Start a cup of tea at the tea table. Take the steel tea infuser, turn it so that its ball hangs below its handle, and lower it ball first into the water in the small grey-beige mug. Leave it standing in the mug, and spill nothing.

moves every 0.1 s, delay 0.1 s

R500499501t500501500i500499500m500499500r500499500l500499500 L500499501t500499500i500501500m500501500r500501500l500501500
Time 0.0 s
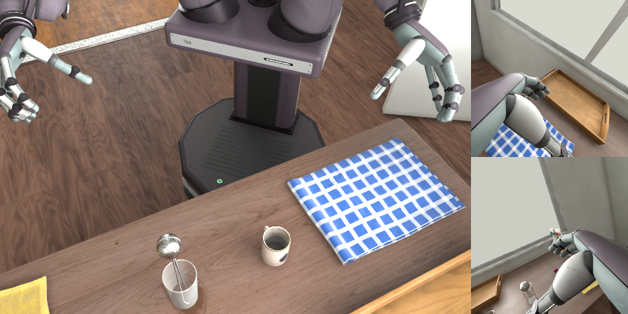C551 R424621383574546451461470413114t515476637i521609641m504609641r487610636l472611618e425549498 L578630386471561426404485525114t515524637i521391641m504391641r487390636l472389618e577536502

R503500499500500501500t500511502i500488500m500488500r500488500l501490503 L499499500500501499500t500489502i500512500m500512500r500512500l501510503
R507502496500501503500l501489502 L497499498499502499500l500511502
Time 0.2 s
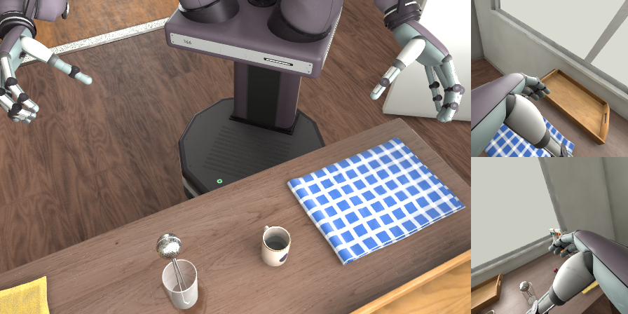C551 R424621383574546451461470413114t515477638i521608641m504609641r487609636l472610619e425549498 L578630386471561426404485525114t515523638i521392641m504391640r487391636l472390619e577536502

R516505490500502506500t500515501i500489500m500488500r500488500l500486501 L493499495498506497500t500483501i500512500m500512500r500512500l500515501
R526508483500503510500t500507500m500495500r500495500l500495500 L488499491497509495500t500486500i500512500m500512500r500512500l500512500
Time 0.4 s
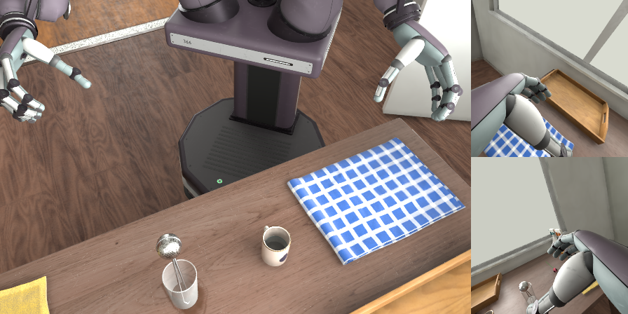C551 R425622382573547450461469413097t515486639i521598641m504599641r487599636l473600621e426549497 L577630385471561426405486526097t515514639i521402641m504402640r487401636l472400621e578536501

R536512475501504514500t500506500i500495500m500495500r500495500l500496500 L483498487495513492500t500488500i500512500m500512500r500512500l500512500
R543516469501505517500i500495500m500495500r500495500 L479498483494516490500t500488500i500512500m500512500r500512500l500512500
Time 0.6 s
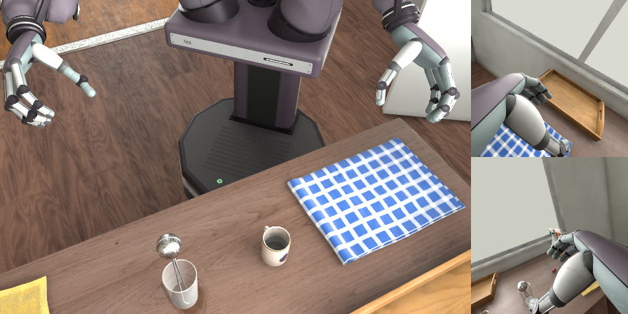C551 R429623379569551449461467414088t515492639i521595641m504595641r488595636l473596621e427549496 L575630383468560427406490532080t515504639i521409641m504409641r488408636l473408621e578536500

R547519466502506519500t500502500i500499500m500499500l500498500 L476498481494517489500t500489500i500512500m500512500r500512500l500512500
R549521466502506520500t500506501i500498500m500499500r500498500 L475498480494518489500t500495500i500502500m500503500r500506500l500503500
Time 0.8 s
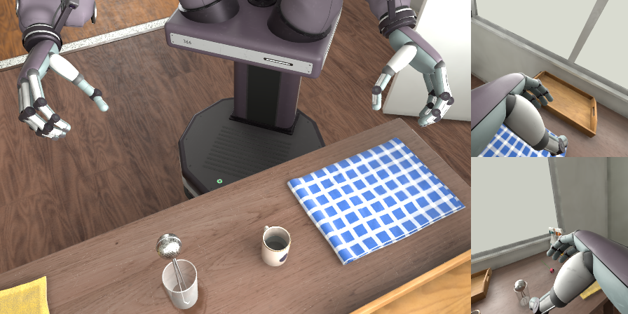C551 R436627373562558447462463415083t515494639i521592641m504592641r488592636l473595621e431548493 L571630380465560428409497542066t515497639i521416641m504416641r488416636l472416621e580537497

R549522466502506520500t500499500m500499500e551501465 L475498480493518489500t500495500i500503499m500501499r500505500l500501500
R549523465501506520500 L474498480493518489500t500501500i500505500m500505500r500504500l500502500
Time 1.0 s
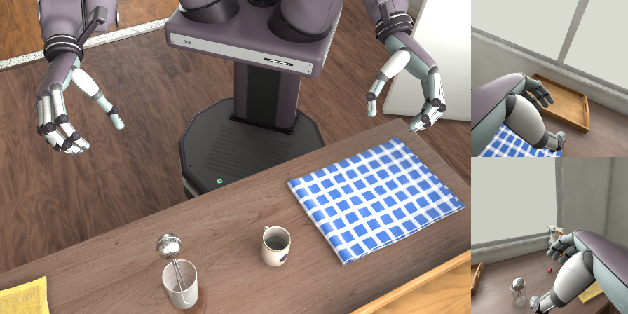C551 R444631367553566446463460416081t515496640i521592641m504592641r488591636l473594621e436548489 L567630377461560430414504551059t515493639i521420641m504420641r488421636l472419621e581537493

R547524463501507520500t500497500 L474498480493518489500t499500500i500505500m500505500
R545526463501507520500t500499500 L474498480493518489500t500499500i500504500m500504500
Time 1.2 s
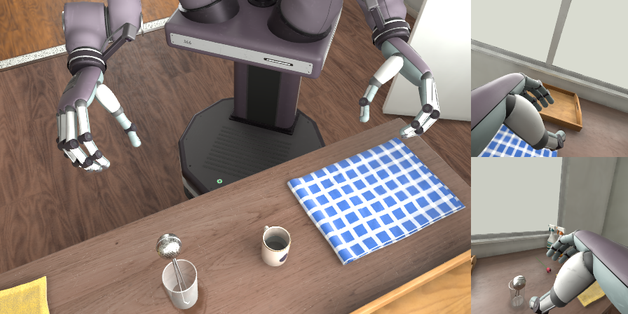C551 R452636361543571445465457417082t515494640i521591641m504591641r488591636l473594621e446548482 L562630373458560432421512560055t515492640i521423640m504422640r488423636l472421621e582537489

R542527464501507520500 L474498481493518489500t500495500i500503500
R537527466501506519500 L474498481493519489500t501485499i500508499m500503499
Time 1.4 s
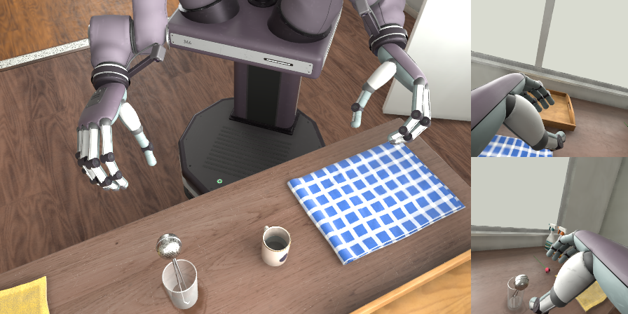C551 R459641354532576444467454418083t515493640i521591641m504591641r488591636l473594621e458551475 L558629369455561435429519567053t515492640i521425640m504424640r488424636l473422621e583538485

R530525469500505517500 L474499482494518490500t500498500i500502500m500501500
R522523474500504514500 L476499483494517490500t500493499i500504499m500504500
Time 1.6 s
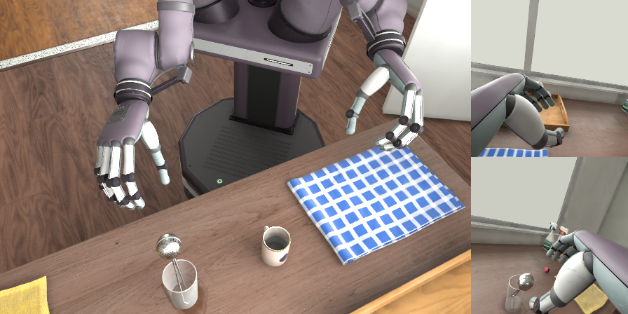C551 R464646348522580444470451418082t515493640i521591641m504591641r488591636l473594621e471555469 L553629366452561438438526574041t515484639i521429640m504425640r488424636l473422621e583539481

R514518481500503510500 L479499485495514491500t500508501i500496501m500500501
R507513488500503507500 L482499487495512493500t500506500
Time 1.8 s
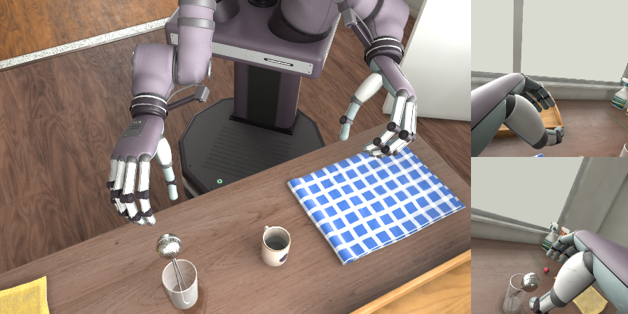C551 R468650344514581444472449419082t515493640i521591641m504591641r488591636l473594621e482561465 L549630363449562441447532579040t515484639i521430640m504427640r488424636l473422621e584540477

R503507494 L486499491496509495500
L491499494497506497500m500499500
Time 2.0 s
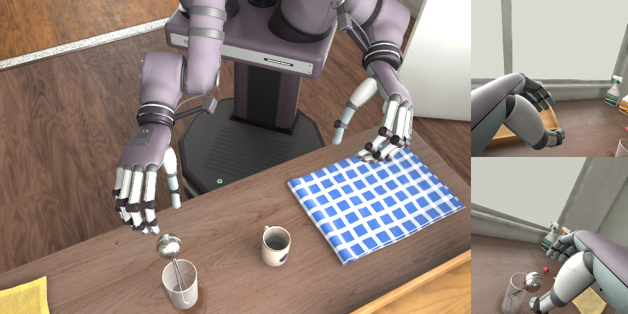C551 R469652341510582444473448419082t515493640i521591641m504591641r488591636l473594621e488565463 L546630361448563443454536581048t515489640i521427641m504426641r488424636l473422621e584540474

R499500500499500501500 L495499497498503498500
hold
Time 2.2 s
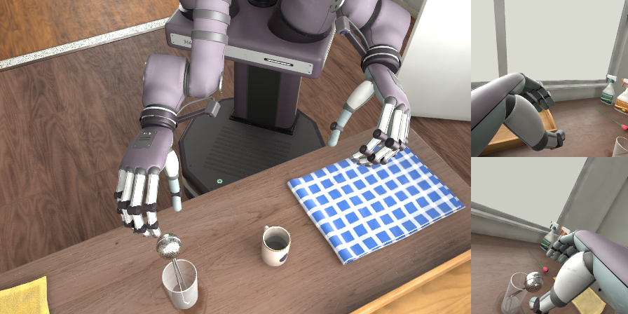C551 R469653341509582443473448419082t515493640i521591641m504591641r488591636l473594621e490567462 L544630360447563443458538582050t515490639i521426641m504426641r488424636l473422621e584541472

hold
R500499501500500500500
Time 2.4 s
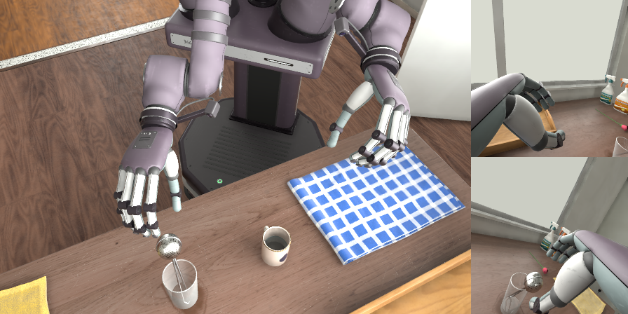C551 R469653341509582443473447420082t515493640i521591641m504591641r488591636l473594621e490567462 L544630359447563443459539582050t515491639i521426641m504425641r488424636l473422621e584541472

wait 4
R499498502 L499498503
R498498503
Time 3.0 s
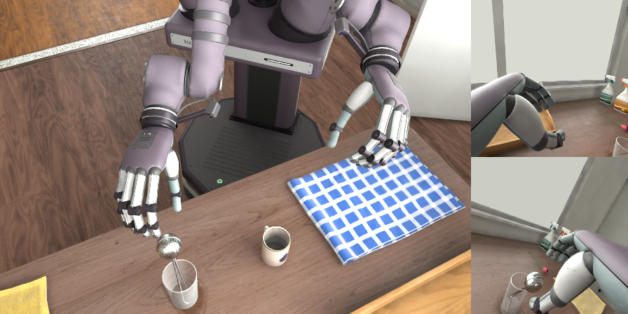C551 R469653341509582443473447419082t515493640i521591641m504591641r488591636l473594621e490567462 L544630359447563443459539582050t515491639i521426641m504425641r488424636l473422621e584541471

hold
L499498502
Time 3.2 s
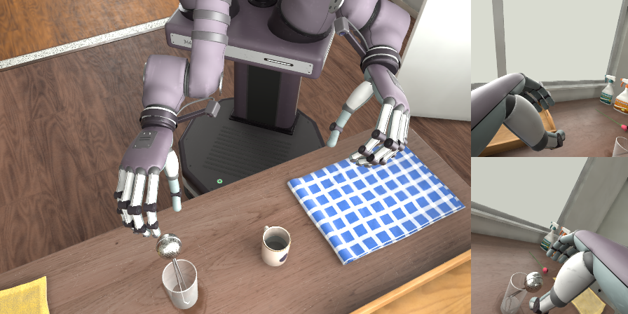C551 R469653341509582443473447420082t515493640i521591641m504591641r488591636l473594621e490567462 L544630360447563443459539582050t515491639i521426641m504425641r488424636l473422621e584541472

hold
hold
R500504498t500504500i500495500m500495500r500495500l500495500
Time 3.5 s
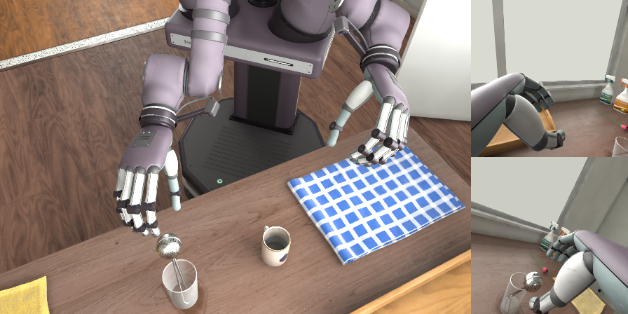C551 R469653341509582443473447420082t515493640i521591641m504591641r488591636l473594621e490566463 L544629360447563443459539582050t515491639i521426641m504425641r488424636l473422621e584541472

R501509494
R502517488t500504500i500495500m500495500r500495500l500495500e507520486
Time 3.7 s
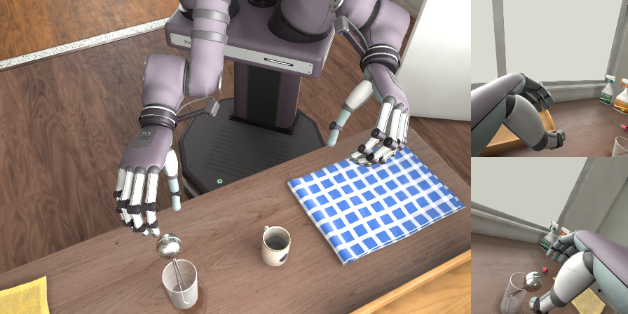C551 R469653341509582443473447420081t515494640i521590641m504590641r488590636l473593621e490567462 L544629360447563443459539582050t515491639i521426641m504425641r488424636l473422621e584541472

R502522485t500504500i500495500m500495500r500495500l500495500
R502523485t500504500i500495500m500495500r500495500l500495500
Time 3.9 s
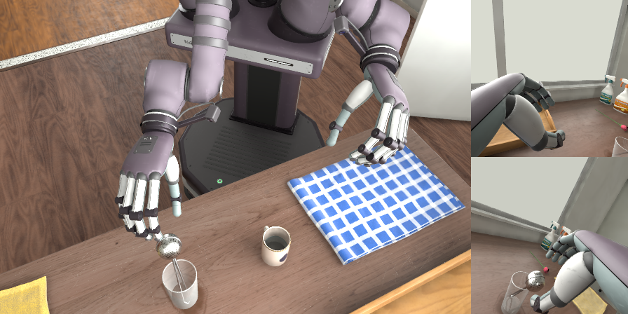C551 R469656339509582443473447419074t515497640i521586641m504586641r488586636l473589621e491569460 L544629360447563443459539582050t515491639i521426641m504425641r488424636l473422621e584541472

R502520487t500504500i500495500m500495500r500495500l500495500
R502514491t500504500i500495500m500495500r500495500l500495500
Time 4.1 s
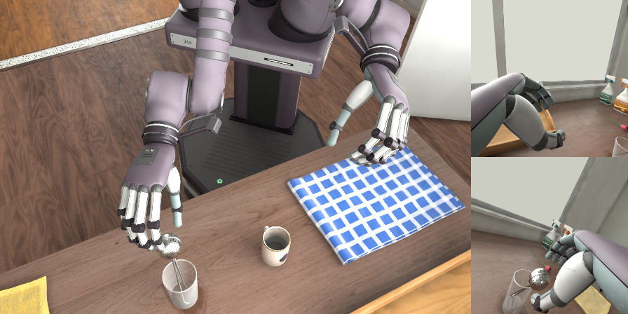C551 R470660336509582444473447419068t515500640i521583641m504583641r488583636l473586621e492574457 L544629360447563443459539582050t515491639i521426641m504425641r488424636l473422621e584541472

R500509495i500495500m500495500r500495500l500495500
R500504498t500503500i500495500m500495500r500495500l500495500
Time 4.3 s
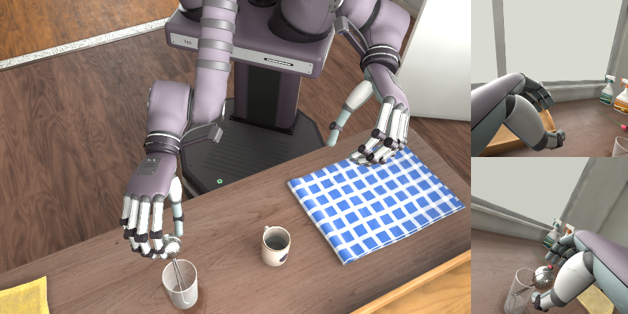C551 R470663334509582443473447419063t515502640i521580641m504580641r488580636l473583621e492577455 L544629360447563443459539582050t515491639i521426641m504425641r488424636l473422621e584541472

Rt499503500i500495500m500495500r500495500l500495500
Rt499504500i500495500m500495500r500495500l500495500
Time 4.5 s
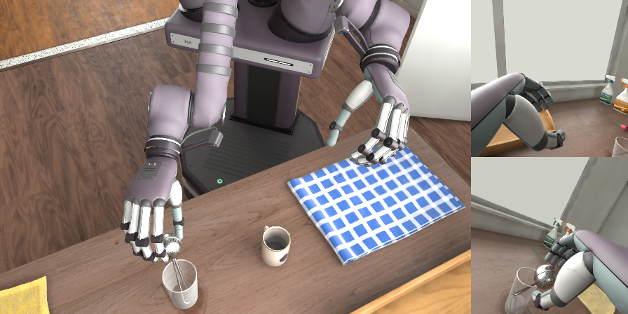C551 R470664333509582443473447419058t516504640i521577641m504577641r488577636l473579621e493578455 L544629360447563443459539582050t515491639i521426641m504425641r488424636l473422621e584541472

Rt500504500i500495500m500495500r500495500l500495500
Rt500504500i500495500m500495500r500495500l500495500
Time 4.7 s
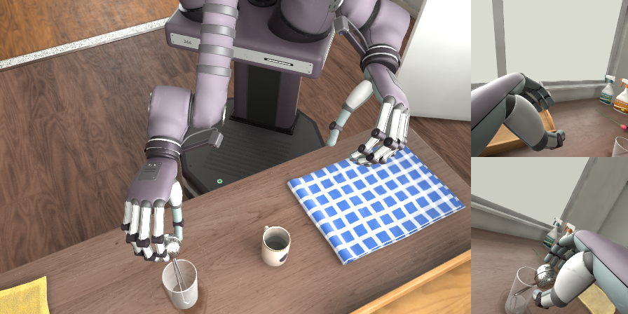C551 R470664333509582443473447419052t515506640i521573641m504573641r488574636l473576621e493578455 L544629360447563443459539582050t515491639i521426641m504425641r488424636l473422621e584541472

Rt500504500i500495500m500495500r500495500l500495500
Rt500504500i500495500m500495500r500495500l500495500
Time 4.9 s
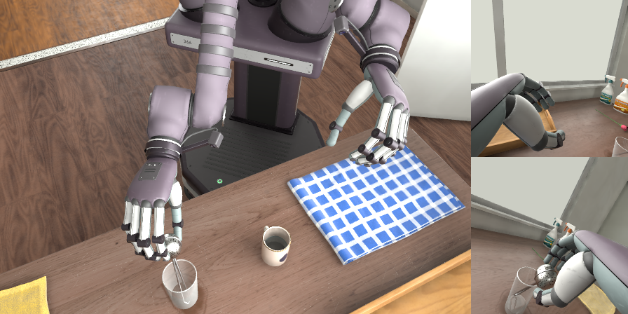C551 R470664333509582443473447420047t515509640i521570641m504570641r488571636l473573621e493578455 L544629360447563443459539582050t515491639i521426641m504425641r488424636l473422621e584541472

Rt500504500i500495500m500495500r500495500l500495500
Rt500499500i500495500m500499500r500495500l500495500
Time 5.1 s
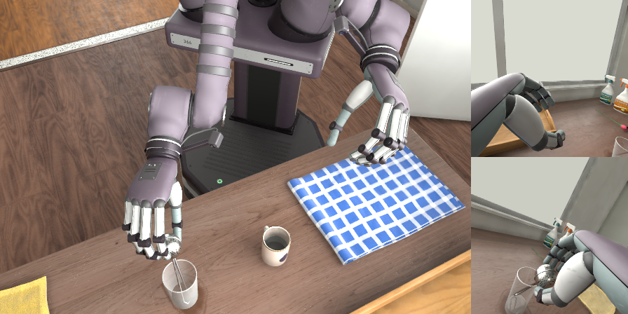C551 R470664333509582443473447420042t515511640i521567641m504568641r488567636l473570621e493578455 L544629360447563443459539582050t515491639i521426641m504425641r488424636l473422621e584541472

Rt500502499i500499499m500499499r500495500l500495500
Rt500508499i500498499m500498499
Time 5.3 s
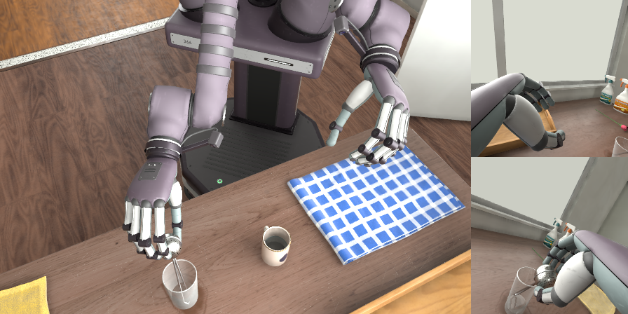C551 R470664333509582443473447420040t515510640i521565641m504566641r488564636l473567621e493578455 L544629360447563443459539582050t515491639i521426641m504425641r488424636l473422621e584541472

Rt501514499i500496499m500497499
Rt500510499i500496499
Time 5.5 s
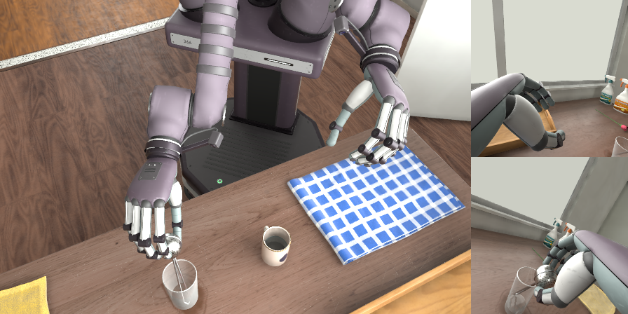C551 R470664333509582443473447420040t515511639i521565640m504566640r488561636l473564621e493578455 L544629360447563443459539582050t515491639i521426641m504425641r488424636l473422621e584541472

Rt500510499i500494499m500495499r500498500l500498500
Rt500509499i499493498
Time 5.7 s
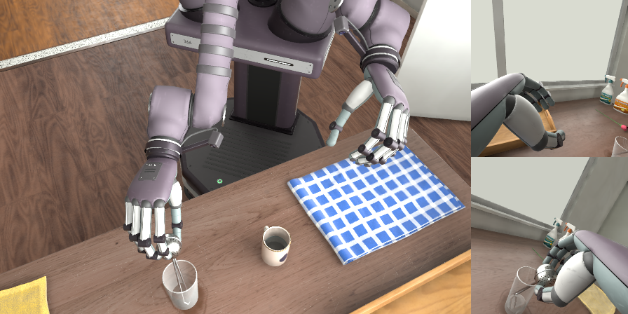C551 R470664333509582443473447419038t515513640i521566641m504567641r488561636l473563621e493578455 L544629360447563443459539582050t515491639i521426641m504425641r488424636l473422621e584541472

hold
R499496502 L498499501500501499500t500491500i500506500m500505500r500505500l500505500
